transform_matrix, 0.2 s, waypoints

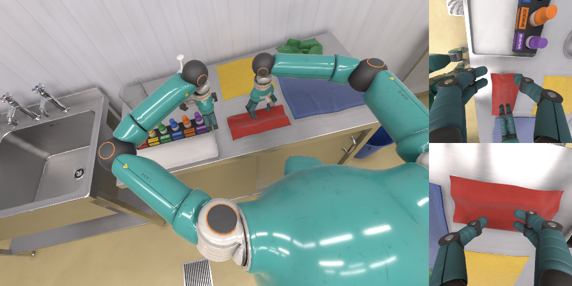R 475 8 971, 1 2 -100, -20 98 1, 45, tips 0 -31 146, 12 31 147, -12 30 147. L 434 213 1055, 8 -1 -100, 100 1 8, 44, tips 0 31 145, 12 -30 147, -12 -30 147. Base. Camera -52 177 1665, 53 6 -85, -18 -97 -18
right matrix: -0.980 -0.198 0.005 0.475 -0.198 0.980 0.016 0.008 -0.009 0.015 -1.000 0.971; gripper: 0.045; thumb: 0.000 -0.031 0.146; index: 0.012 0.031 0.147; middle: -0.012 0.030 0.147
left matrix: -0.007 0.997 0.083 0.434 1.000 0.007 -0.006 0.213 -0.007 0.083 -0.997 1.055; gripper: 0.044; thumb: 0.000 0.031 0.145; index: 0.012 -0.030 0.147; middle: -0.012 -0.030 0.147
base: 0.000 0.000 0.000

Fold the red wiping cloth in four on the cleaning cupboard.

right matrix: -0.998 -0.060 0.008 0.475 -0.060 0.998 0.015 0.017 -0.009 0.015 -1.000 0.963; thumb: 0.000 -0.031 0.145
left matrix: -0.007 0.996 0.094 0.431 1.000 0.007 -0.002 0.222 -0.002 0.094 -0.996 1.061; index: 0.012 -0.030 0.146
